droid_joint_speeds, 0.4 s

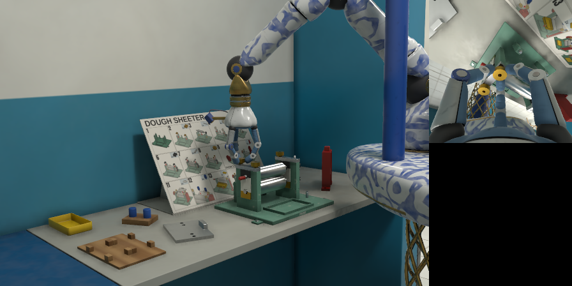R joints -88 37 -20 98 16 47 112, 203 467 154, 1 1 -100, 63 -78 0, 22, tips 0 -20 146, 17 9 146, -15 9 146. Torso joints 589. Base. Camera -1122 774 407, 97 -17 -15, -18 -98 -3

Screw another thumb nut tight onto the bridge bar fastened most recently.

[0.30, -0.05, 0.41, -0.01, -0.35, -0.02, -1.38, 0.80, 0.000, -0.010, -0.001, 0.007, 0.006, -0.001, -0.009, 0.003, -0.001, 0.000, 0.000, 0.000, 0.000]
